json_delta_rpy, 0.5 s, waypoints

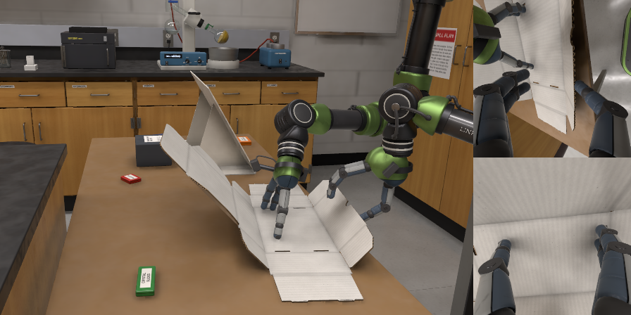R 483 -34 17, 21 -3 -98, -4 -100 2, 126, tips 0 -76 145, 12 74 147, -12 75 146. L 342 59 88, 58 -18 -79, -76 23 -61, 69, tips 0 44 146, 12 -43 147, -12 -43 147. Base. Camera 692 947 464, -12 -95 -29, -99 11 3

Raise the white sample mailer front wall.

{"right": {"position": {"x": -2.0, "y": -1.3, "z": -17.2}, "rotation": {"roll": 0.1, "pitch": 0.2, "yaw": 0.3}, "grip": 0.94, "thumb": {"thumb_x": 0.0, "thumb_y": 3.9, "thumb_z": 1.6}, "index": {"index_x": 0.0, "index_y": -0.1, "index_z": 0.0}, "middle": {"middle_x": 0.0, "middle_y": -20.0, "middle_z": 6.0}}, "left": {"position": {"x": 36.0, "y": -1.2, "z": 19.6}, "rotation": {"roll": 0.1, "pitch": -0.7, "yaw": -0.1}, "grip": 0.43, "thumb": {"thumb_x": 0.0, "thumb_y": -4.3, "thumb_z": 0.4}, "index": {"index_x": 0.0, "index_y": -0.3, "index_z": 0.0}, "middle": {"middle_x": 0.0, "middle_y": -0.3, "middle_z": 0.0}}, "base": {"forward": 0.0, "left": 0.1, "turn_left": 0.0}}
